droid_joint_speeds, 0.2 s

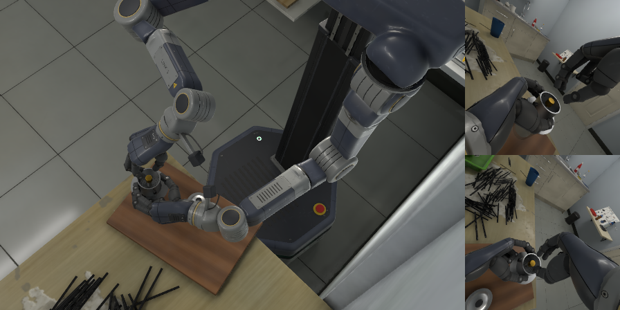R joints 14 64 -84 94 27 -97 89, 503 -23 196, 0 0 -100, 96 -29 0, 19, tips 14 30 124, 24 64 126, 6 64 125, -10 40 63, -22 40 57. L joints -1 11 -2 73 77 -56 -9, 507 -16 130, -12 -94 -31, -99 12 0, 50, tips 16 -14 124, 25 -79 125, 6 -79 125, -10 -43 56, -22 -42 51. Torso joints 623. Base. Camera 758 473 1363, -34 -31 -89, -79 60 9

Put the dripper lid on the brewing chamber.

[0.16, 0.07, -0.01, 0.16, 0.10, 0.19, -0.38, 0.80, 0.000, 0.000, 0.000, 0.000, 0.000, 0.000, 0.000, 0.000, 0.000, 0.000, -0.001, 0.005, 0.000, 0.000, 0.000, 0.00, 0.00, 0.00, 0.00, 0.00, 0.00, 0.01, 0.63, 0.000, 0.000, 0.000, 0.000, 0.000, 0.000, 0.000, 0.000, 0.000, 0.000, 0.000, 0.000, 0.000, 0.000, 0.000, -0.001, 0.000, 0.000, 0.00]
